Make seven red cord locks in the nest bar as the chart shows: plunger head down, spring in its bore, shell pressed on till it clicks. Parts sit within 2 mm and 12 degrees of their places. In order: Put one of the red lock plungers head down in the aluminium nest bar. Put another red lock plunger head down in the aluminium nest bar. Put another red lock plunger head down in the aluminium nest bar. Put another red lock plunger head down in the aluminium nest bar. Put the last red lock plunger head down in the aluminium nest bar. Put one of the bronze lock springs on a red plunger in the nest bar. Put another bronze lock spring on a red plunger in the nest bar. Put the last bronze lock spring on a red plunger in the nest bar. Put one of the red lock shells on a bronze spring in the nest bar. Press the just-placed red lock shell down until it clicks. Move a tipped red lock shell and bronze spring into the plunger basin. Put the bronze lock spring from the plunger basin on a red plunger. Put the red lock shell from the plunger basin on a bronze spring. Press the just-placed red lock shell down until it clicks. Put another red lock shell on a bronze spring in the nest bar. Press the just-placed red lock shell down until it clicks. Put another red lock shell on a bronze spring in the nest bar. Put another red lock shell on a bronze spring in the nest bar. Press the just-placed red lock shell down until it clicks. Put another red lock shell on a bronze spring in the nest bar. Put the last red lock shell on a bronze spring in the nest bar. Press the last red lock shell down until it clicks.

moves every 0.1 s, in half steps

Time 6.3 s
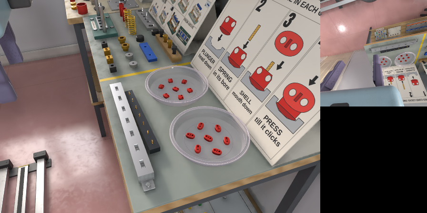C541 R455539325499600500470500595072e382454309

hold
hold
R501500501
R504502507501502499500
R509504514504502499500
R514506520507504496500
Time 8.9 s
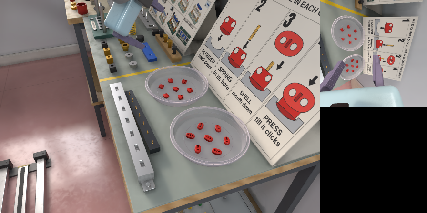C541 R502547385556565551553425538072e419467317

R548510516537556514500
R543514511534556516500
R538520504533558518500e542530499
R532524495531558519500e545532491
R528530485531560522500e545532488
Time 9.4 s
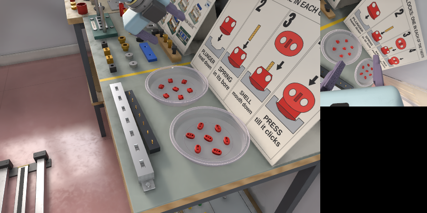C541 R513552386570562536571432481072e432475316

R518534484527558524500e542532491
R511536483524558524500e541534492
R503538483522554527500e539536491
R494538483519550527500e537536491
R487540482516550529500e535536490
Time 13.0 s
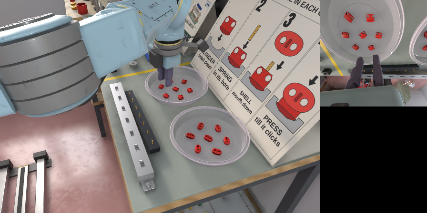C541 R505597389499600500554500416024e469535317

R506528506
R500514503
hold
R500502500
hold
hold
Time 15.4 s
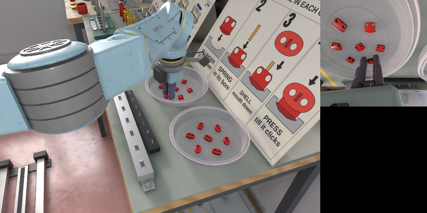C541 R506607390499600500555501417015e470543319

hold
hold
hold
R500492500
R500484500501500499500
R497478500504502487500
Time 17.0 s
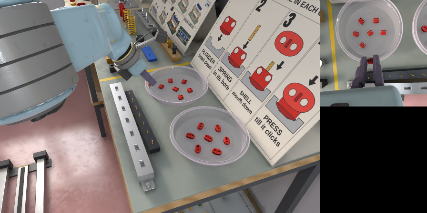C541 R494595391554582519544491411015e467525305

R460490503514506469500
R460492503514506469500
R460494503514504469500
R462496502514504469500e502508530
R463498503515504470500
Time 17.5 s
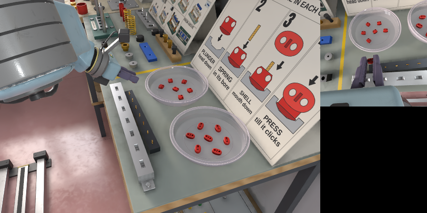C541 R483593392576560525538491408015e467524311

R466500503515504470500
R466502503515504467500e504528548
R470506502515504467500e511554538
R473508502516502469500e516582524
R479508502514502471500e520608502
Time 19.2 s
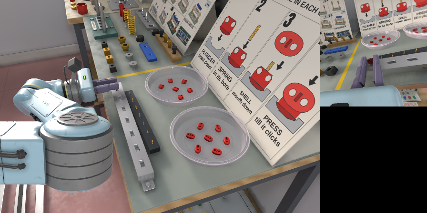C541 R472597393595503532532499405015e470570315

R497504497501500501500e498514493
R497508497e498520490
R499510499e497522492
R500508500e497518494
R500506500e497516494
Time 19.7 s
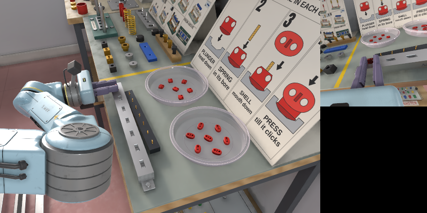C541 R471599392595503532532500405015e470575314

Re500508494
R500500500500498500510
R500500500500500500505
hold
R500502500500500500500
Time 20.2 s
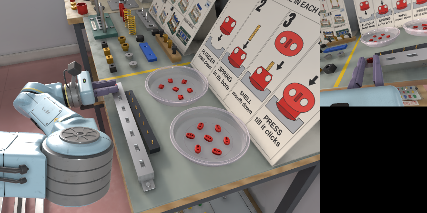C541 R471599392595504532532500405020e469576313

R500500500
R501500499
Re498510493
R500500497
hold
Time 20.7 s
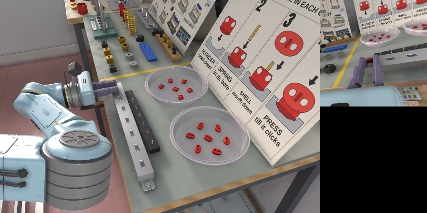C541 R471599392595503532532500405020e469577312

hold
hold
R500490500
R501480501500500503504e498504493
R503480503496500516500e498512482
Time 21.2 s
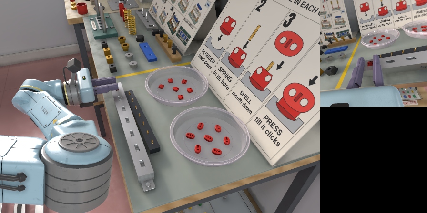C541 R471597392595506532532501405024e469577311

R506488503493500530500e500506480
R513488504492500534500
R520490508492500537500
R526494511492502537500
R531496511492502537500
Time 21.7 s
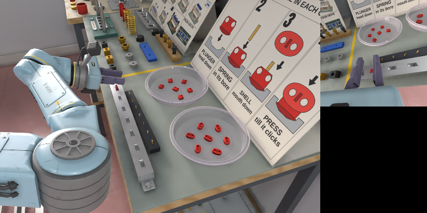C541 R476594394588538529530504405024e470572308

R534496514491500536500
R538496515491500536500e506448494
R540500516492502537500e504452499
R544500518492502537500e503468500
R544502518491502536500e500486511
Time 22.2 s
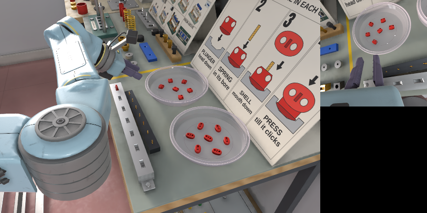C541 R487594398570567524527505404024e472560307

R544502518491502536500e500490514
R544504518492502537500e499494521
R544506518491502536500e499494524
R543506516491504536500e498494537
R537506516491504536500e498494542
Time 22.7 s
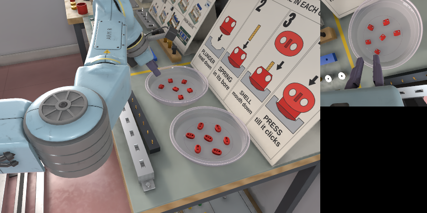C541 R499595403543589515523505403024e471558314

R536506515491502536500e497488547
R531510514489502534500e494494550
R528504511489504534500e491490555
R523508508488504536500e488492561
R517508505488504536500
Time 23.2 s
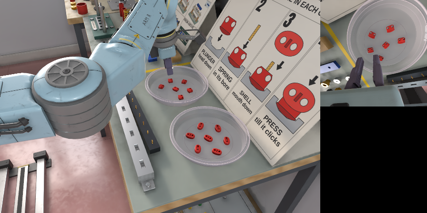C541 R507598406511599504519502402024e469556329

R509508503489504531500
R504508501493502519500
R501510501
hold
hold
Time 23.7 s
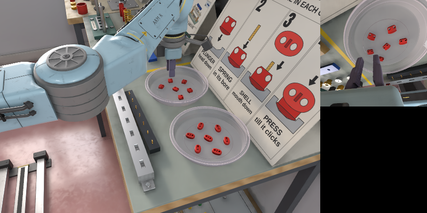C541 R508600407500600500517500402024e467555337

hold
hold
hold
R506516500
R510532501
R507532501
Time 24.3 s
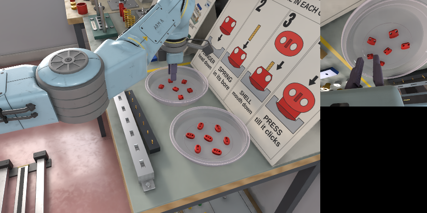C541 R509604407500600500517500401024e467557338

R501522501
R501512501
R500508500
R500504500
hold
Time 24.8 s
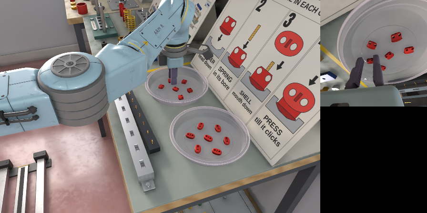C541 R509607407500600500517500401024e467559338

hold
R500500500500500500486
hold
hold
hold
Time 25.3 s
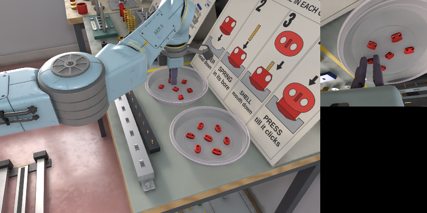C541 R509607407500600500517500402015e467559338

hold
hold
R500500500500500500490
hold
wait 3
R500492500
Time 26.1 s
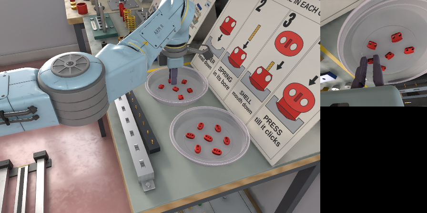C541 R509607407500600500517500402015e467559338

R500484500501500499500e501496496
R497480497505498486500e509500464
R494482494508496472500e516500440
R487482490512496464500e519500429
R481482488512496464500e514504428
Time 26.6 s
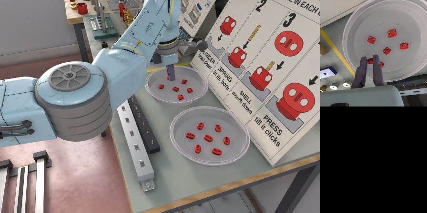C541 R508602406518598506520502402015e469558327

R476482482511496466500e512502436
R470484479509496464500e512502436
R467484477509496464500e505500441
R467484474511496466500e503502445
R461488471509498464500e502502452
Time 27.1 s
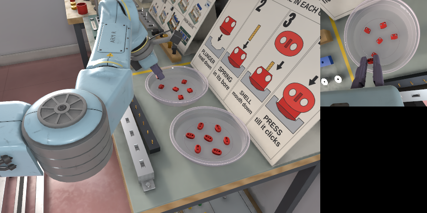C541 R500597400548586516524505403015e472559311

R458492471509498464500e501504459
R458488471509496464500e499502463
R460490470509496464500e499504463
R460494470509498464500e498512473
R460494470508498463500e498514479
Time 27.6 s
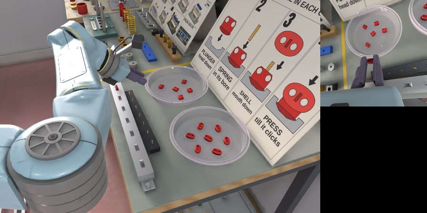C541 R488594391574563525529505404015e471560300

R463494472506500465500e500516486
R464498474508500463500e498524493
R466500475508498463500e496534496
R470500476508498463500
R476502482506500465500
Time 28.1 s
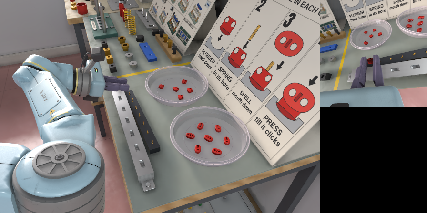C541 R479593384589533530532502405015e471568297

R481506485508500463500
R487508490508500463500
R493510493508500466500e489554497
R494510497504500479500
R499510499500500492500
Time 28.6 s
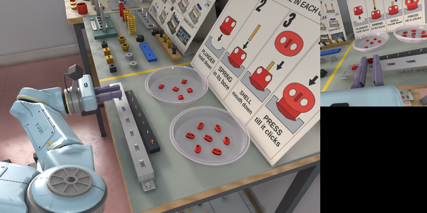C541 R475595382595503532532499405015e468580297

hold
hold
hold
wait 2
R497506500
R494510500
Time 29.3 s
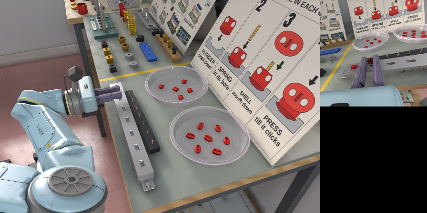C541 R475596382595502532532498405015e468580298

R496512501
R500510500
R500508500
R500506500
hold
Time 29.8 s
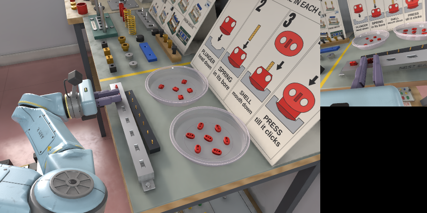C541 R474599382595502532532498405015e468582298

R500502500500500500510
R500500500500500500505
hold
hold
hold
hold
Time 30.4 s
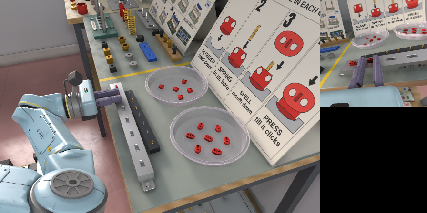C541 R474599382595502532532498405020e468582298

hold
R500500500
R501500499
hold
hold
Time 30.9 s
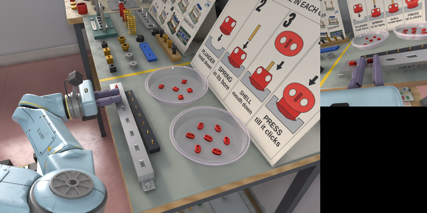C541 R475599382595502532532498405020e468582297

hold
R500490500
R500480500500500503504
R503480500503500514500
R504488501506502528500
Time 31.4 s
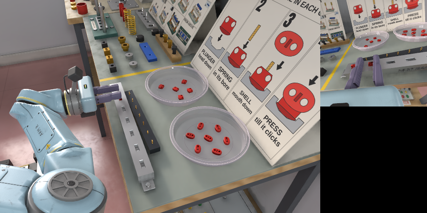C541 R475596382595506532532501405024e468581297

R506492506505502535500e500496494
R509492508505502535500e501492496
R511494508506504534500e501492499
R516496510505506535500e503494500
R519496512505506535500
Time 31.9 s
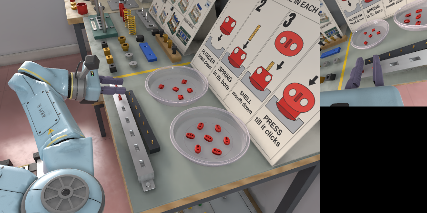C541 R478594384589535530526515405024e468580296

R520498514505506535500
R521498515505508535500
R523498517503508534500
R523500517503508534500
R524500518502510535500e505484518
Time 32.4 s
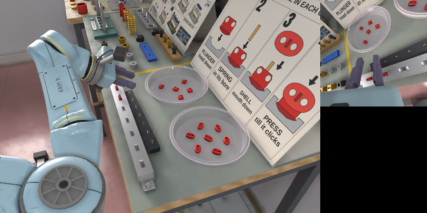C541 R484594388575561525512525404024e469575298

R524502518501510534500e503488523
R526504519501512534500e505484521
R526504517502512532500e503482525
R524504518501512531500e503482525
R524504518499512533500e503480528
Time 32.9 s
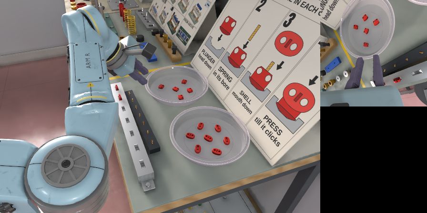C541 R491595393555582518493526404024e470571305

R524504515499514533500e503478528
R523504514498514531500e502482530
R520506514495514531500e501482534
R517508514495516531500
R517506511495516531500
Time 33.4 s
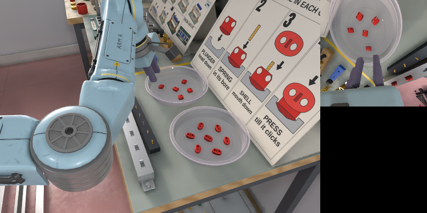C541 R497597397529595510473518405024e471565314

R513506510495516531500
R510506507493516530500e498484540
R509508506492516528500
R504508504493516527500
R501506501495510517500
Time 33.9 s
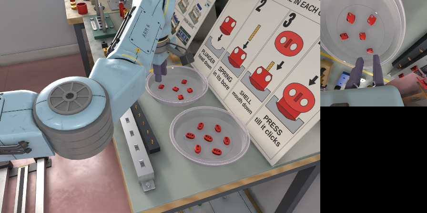C541 R499599399502600501456502410024e470560323

R500506500
R500506500
hold
hold
hold
hold
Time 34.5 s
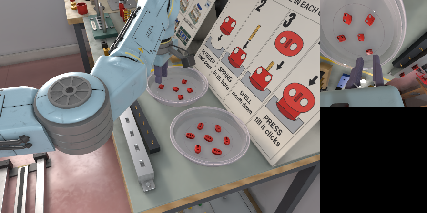C541 R499600399500600500455500411024e470560324

R506518500500498500500
R511534500e496532501
R508534500500498500500
R503524500
R500514500
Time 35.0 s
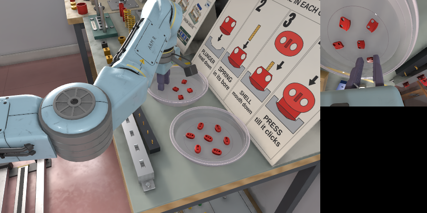C541 R501606399500600500456500410024e469565325

R500508500
hold
hold
R500500500500500500486
hold
hold
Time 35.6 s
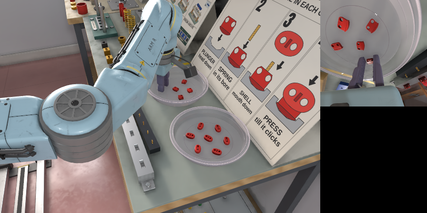C541 R501607399500600500456500410016e469566325

hold
hold
hold
R500500500500500500490
hold
hold
